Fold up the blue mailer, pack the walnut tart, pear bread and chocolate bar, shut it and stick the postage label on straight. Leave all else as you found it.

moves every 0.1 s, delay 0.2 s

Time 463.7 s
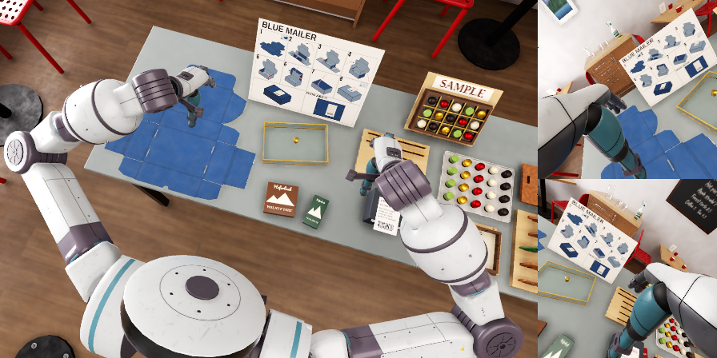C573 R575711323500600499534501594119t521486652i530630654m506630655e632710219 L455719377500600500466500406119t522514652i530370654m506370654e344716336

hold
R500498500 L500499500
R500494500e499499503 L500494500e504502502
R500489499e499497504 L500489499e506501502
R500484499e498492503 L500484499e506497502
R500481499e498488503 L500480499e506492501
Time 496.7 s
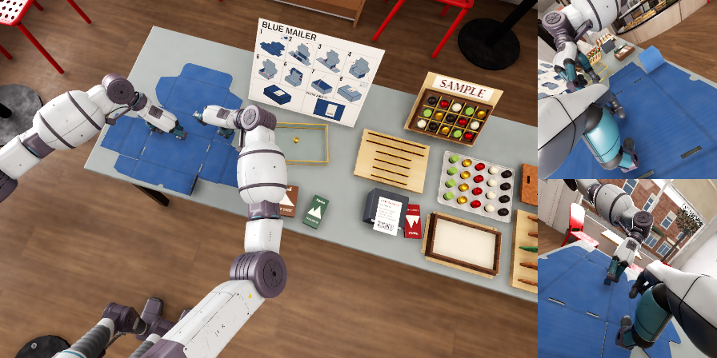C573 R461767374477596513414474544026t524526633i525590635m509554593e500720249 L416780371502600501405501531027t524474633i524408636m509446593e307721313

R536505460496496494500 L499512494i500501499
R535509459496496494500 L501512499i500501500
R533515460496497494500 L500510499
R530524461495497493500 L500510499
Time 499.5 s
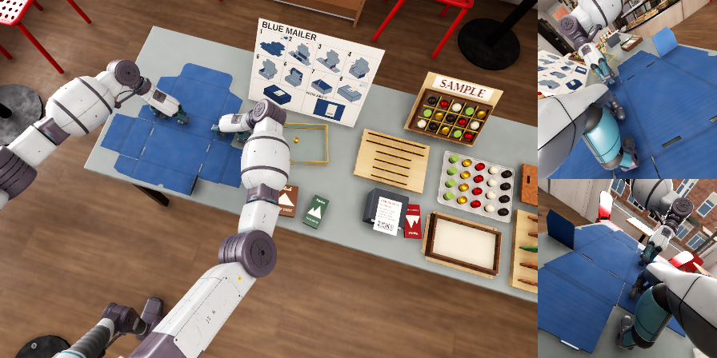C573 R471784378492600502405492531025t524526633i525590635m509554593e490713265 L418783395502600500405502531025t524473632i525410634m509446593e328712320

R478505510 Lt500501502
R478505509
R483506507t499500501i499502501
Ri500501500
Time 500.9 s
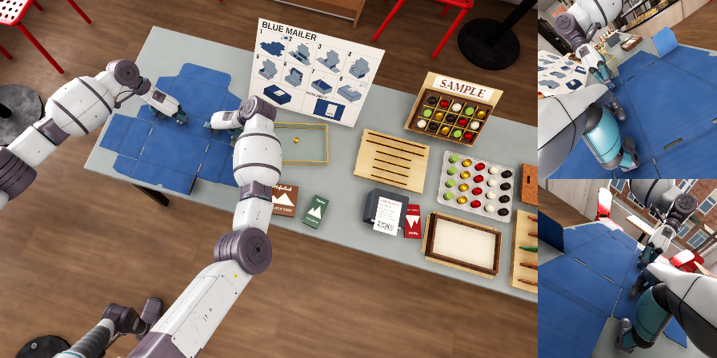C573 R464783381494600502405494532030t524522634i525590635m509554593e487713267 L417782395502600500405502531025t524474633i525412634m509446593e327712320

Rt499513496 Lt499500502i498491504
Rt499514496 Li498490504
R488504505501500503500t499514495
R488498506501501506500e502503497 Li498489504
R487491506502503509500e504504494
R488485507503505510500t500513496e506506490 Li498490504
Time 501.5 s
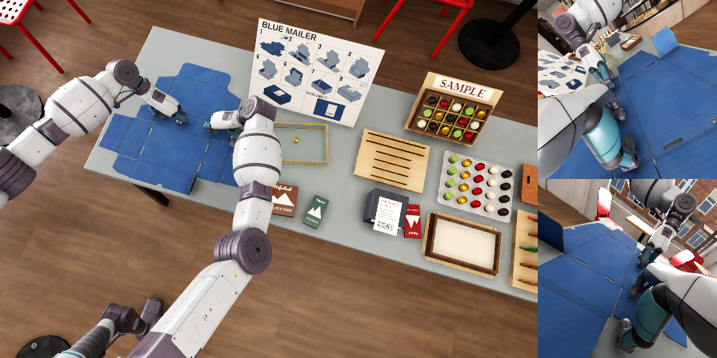C573 R464783381493600503406492533029t524522634i525590635m509554593e488714266 L417782395502600500405502531025t524474633i525412634m509446593e327712320

R488481507505506512500
R488482505506508515500 Li498490504
R486483506507508517500
R485487506508508517500
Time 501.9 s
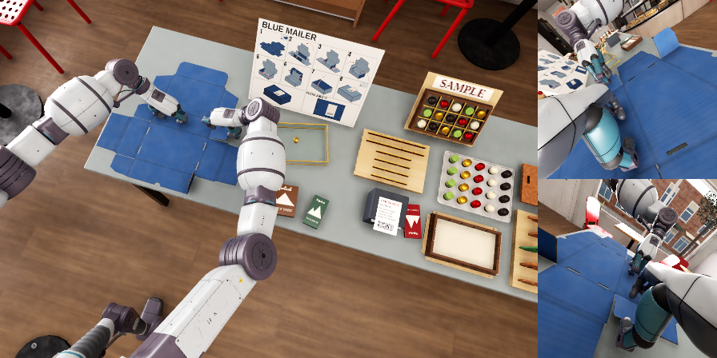C573 R462776382479597509411477539027t523525633i525590635m509554593e492717260 L417782396502600500405502531026t523474633i525410635m509446593e327712320

R483492507508507516500t502508500 Lt501500502i498491504
R482497507507504514500t501503502
R480501508506501511500t501498504 Lt501500502
R479507508504500508500t501494505
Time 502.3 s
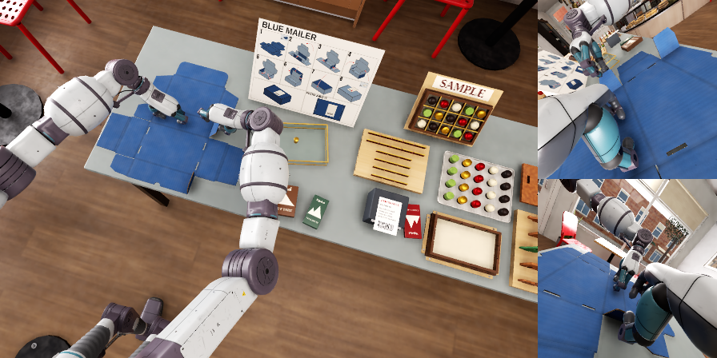C573 R454767385459588524424452544014t524538628i525590635m509554593e490725254 L417782395502600500405502531026t523474633i525409635m509446593e327712320

R479513508502500505500t500490506
R481513508t500492504 Lt501499502i498491505
R485515507500501500500t500493504 Lt502499502
R487518506499501498500t500494502 Li498492505
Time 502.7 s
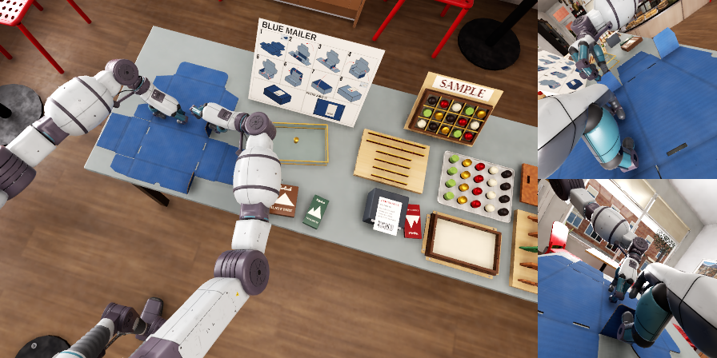C573 R446769388452584527427445542022t524530634i525590635m509554593e484728256 L417782395502600500405502531026t523474633i525409635m509446593e327712320

R490519506497500496500
R492518505496500495500
R494516505496500493500t500499499e500494506
R496515504495500491500t500500498e503492506 Lt502498501
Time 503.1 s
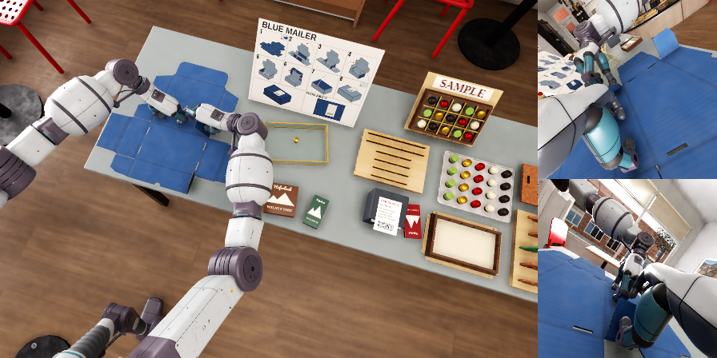C573 R441775389456586525426449543027t524524636i525590635m509554593e481728258 L417782395503600500405503531027t523475634i525410635m509446593e327712320

R502500502495500491500t500500498 L501510493
R509480497495498492500t500501498i500501500 L500495485t502497501i498491504
R521469489496497492500 L498488471t502498501e463509492
R533470479497497493500 L494489457t499500499
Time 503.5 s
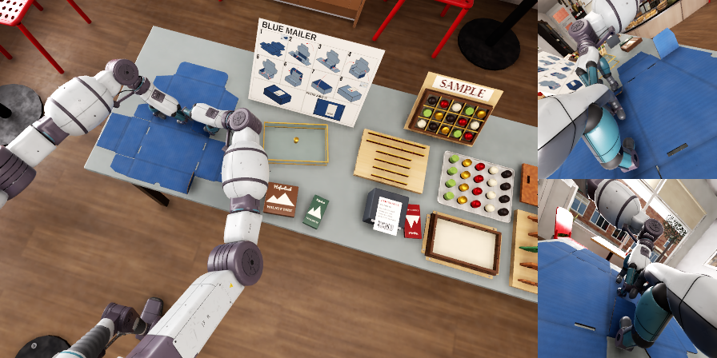C573 R441777389466592519420461546027t524525634i525589635m509554593e485725259 L417782394503600500405503531026t525474634i524408637m509446593e323714320

R538486467497497493500t500501500 L492498448i501506497
R538497462496497493500 L491509445t499501499i502508496
R537503461496497494500e532494471 L494514459
R537505461496497494500 L497517480
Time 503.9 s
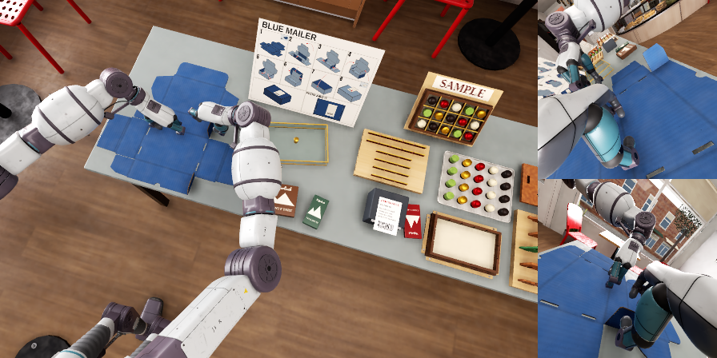C573 R457766377477596513414473544026t524526633i525590635m509554593e498720250 L414779374502600501405501531027t524473634i524407637m509446593e305720314

R537507460495497494500 L499517494
R535510459495496494500 L500512498i500501500
R533516459495496494500 L499512498
R530524461496497494500 L499513499
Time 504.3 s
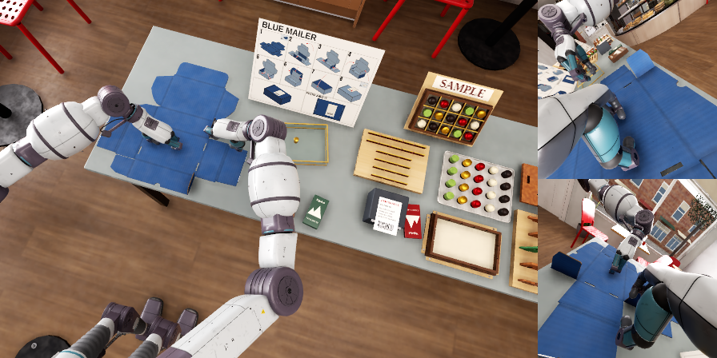C573 R470768363485598508411483542025t524526633i525590635m509554593e510718237 L413782369502600500405502531025t525473633i525410635m509446593e302722311

R522524470496498495500 L499514499
R511514486
R503504499 Lt499500501
hold
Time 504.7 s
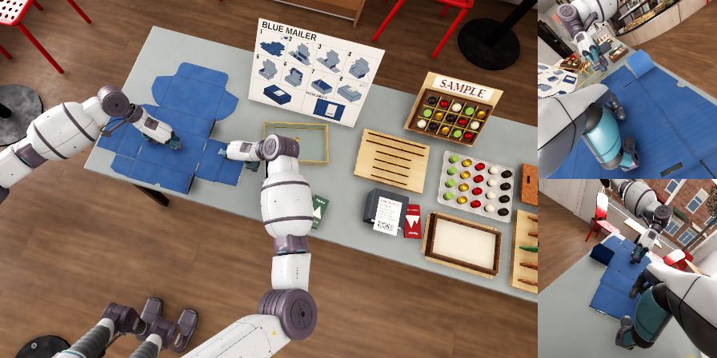C573 R481776347492600503408492539025t524526633i525590635m509554593e515718228 L413783369502600500405502531026t525474633i525410634m509446593e303723311

Li499500502
Lt499501501
Li499501502
R501502501
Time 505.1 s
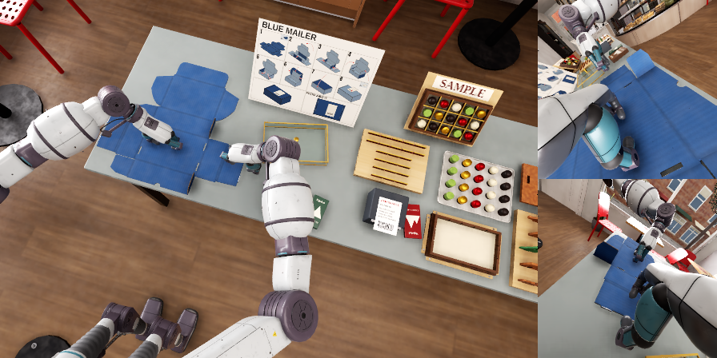C573 R481776348492600503408492539025t524526633i525590635m509554593e515718228 L413783369502600500405502531025t524473633i525410634m509446593e303723311

Lt499500502i499500503
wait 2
R497514504501497500500 L499515499
R493525506501495500500e491506509 L499516499
R492526505500496500500 L499517499
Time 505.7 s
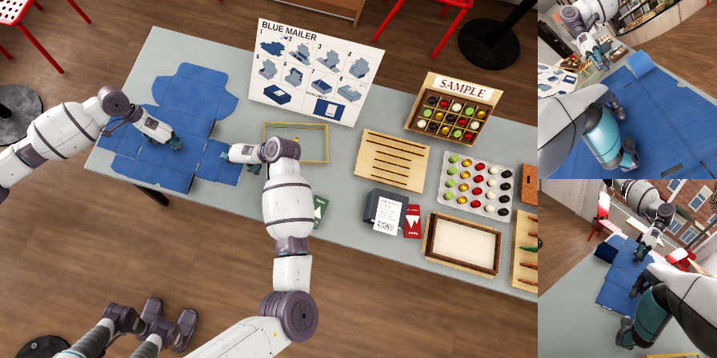C573 R481776347492600503408492539025t524526633i525590635m509554593e514718229 L414782369503600500405503531026t524474633i525410635m509446593e303723311

R497517505 L498518499
R500510502 Lt498500502i499499503
hold
Rt500500501
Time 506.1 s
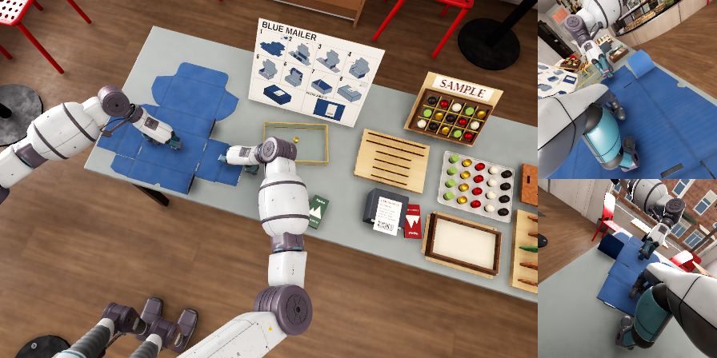C573 R479784349492600503407492535025t524526633i525590635m509554593e512720231 L413782369503600500405503531026t524474633i525410635m509446593e303723311

hold
R499505502 Li499498503
R492505504t500499501
R484505507i500500501
R478505508
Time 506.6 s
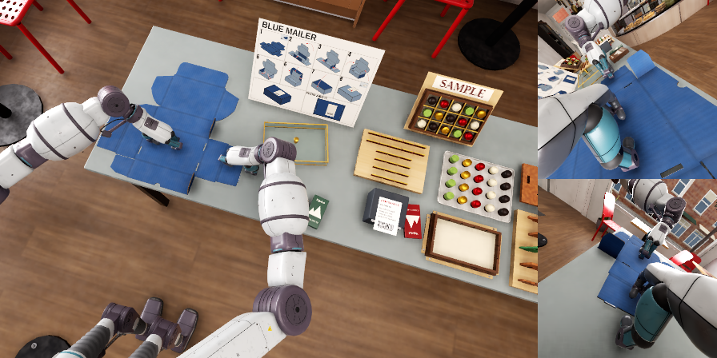C573 R477784349492600503407492535025t524527633i525589635m509554593e511720231 L413782369503600500405503530026t524474633i525410635m509446593e303723311

R479505508
R483506506
R486508505t500505499 Lt498499502i499497503
Rt500506498
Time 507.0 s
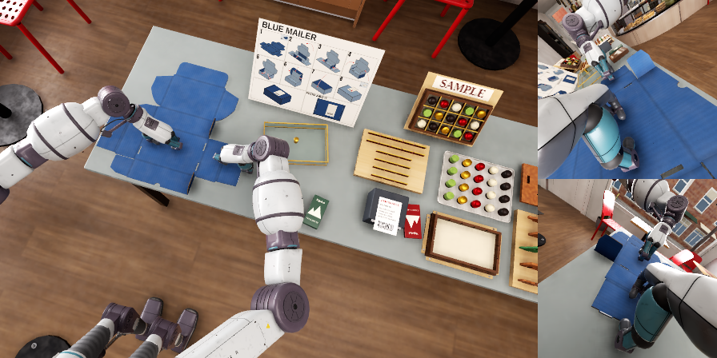C573 R473783350494600503407493535030t524521635i525590636m509554593e510721233 L414782369502600500405502531025t523474633i525412635m509446593e303723311

R490508504500499502500t500507497 Lt500499502i499495503
Rt500508497
Rt500509497 Li499494503
R490506504t499510497
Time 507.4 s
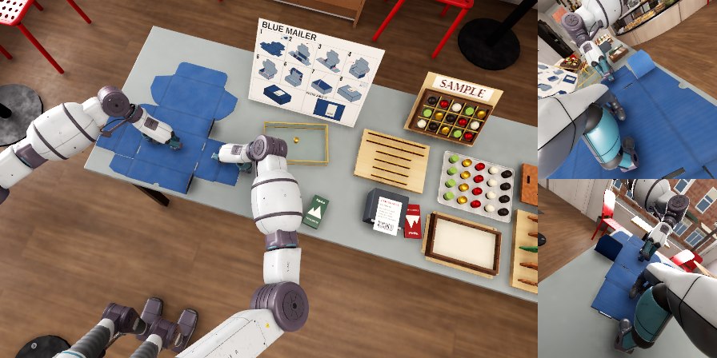C573 R473784351494600503406493535031t525521635i525590636m509554593e510721233 L413782369502600500405502531025t523474633i525411635m509446593e303723311

R489501504t499511496i500500499
R488495505t499512496
R487488505500500503500t500513495 Li498493504
R487483506501500503500t500514494 Lt501499502
R485483506501499504500t500515493 Li498492504
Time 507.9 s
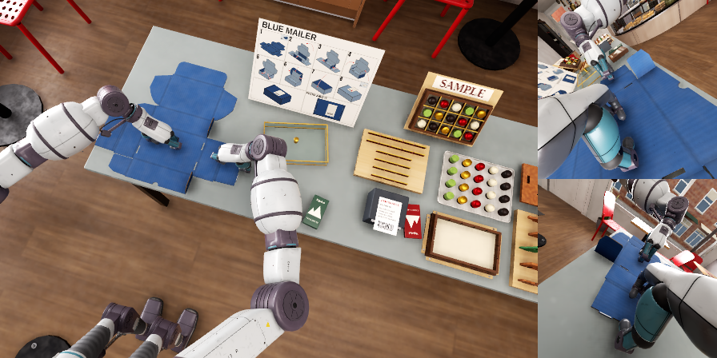C573 R472780351492600503407492535031t524521635i525590635m509554593e510721233 L412782370502600500405502531025t523474633i525412634m509446593e302723311

R484485506501499505500 Li498491504
R488489505501500504500t500503499
R496492503501500503500t500494503e503497499 Li498491504
R507496499500500501500t500492504
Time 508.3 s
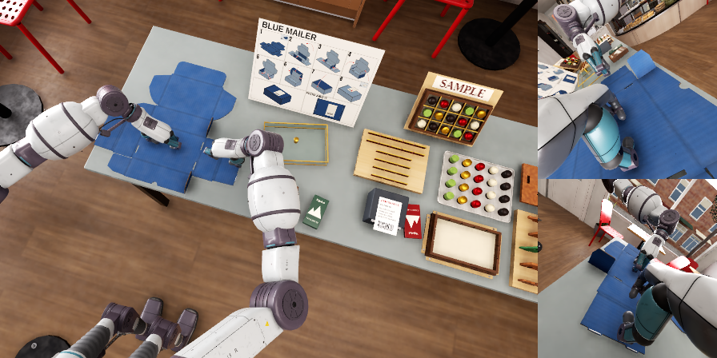C573 R466774353488599505407486534017t524535629i525590635m509554593e510721234 L412782370502600500405502531024t523473633i525411635m509446593e302723311

R519500496499500500500 Li498491504
R527510494499500499500t500497501 Lt502500502
R527519494499500498500 Li498490504
R519525497498500498500t500499500
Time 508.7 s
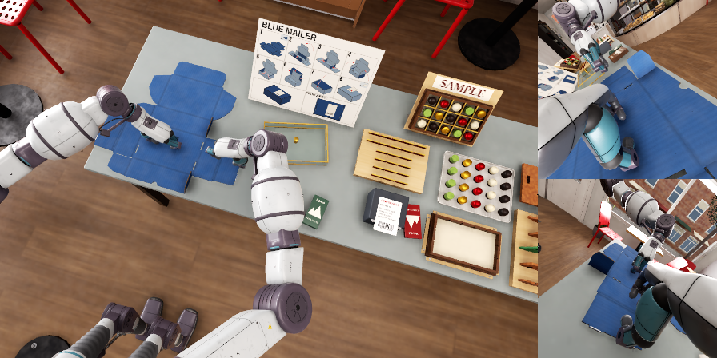C573 R473774350488599505407487534025t524527633i525590635m509554593e513719232 L412782370502600500405502531024t524473633i525411635m509446593e302722311

R508526501499500498500
R501519502 Lt502500502i498489504
hold
R501502502 Lt502501502
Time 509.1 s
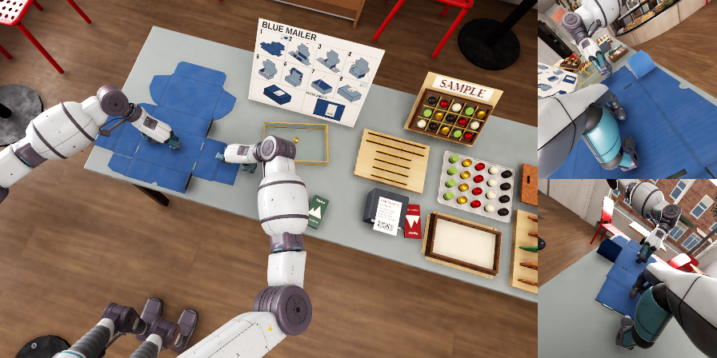C573 R476782349490599504407489534025t524527633i525590635m509554593e511721231 L412782370502600500405502531025t524473633i525411635m509446593e303723311

Li498489504
R501503502499500500500
Li498488504
L503508496500500501500t501497501i500500502
L504489495500500503500t500495500i500504501e495493504
